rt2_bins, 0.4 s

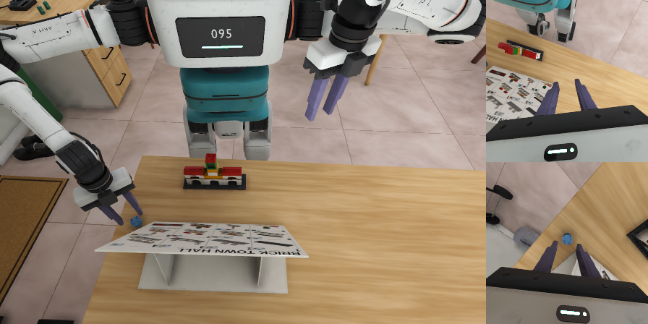R 428 -307 67, 13 8 -99, -49 87 0, 48. L 313 222 359, 0 -1 -100, -37 93 -1, 41. Base. Camera 706 16 741, -56 4 -83, 6 100 1

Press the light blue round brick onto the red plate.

0 128 128 128 128 128 128 160 133 182 123 128 128 81 174 128 128 128
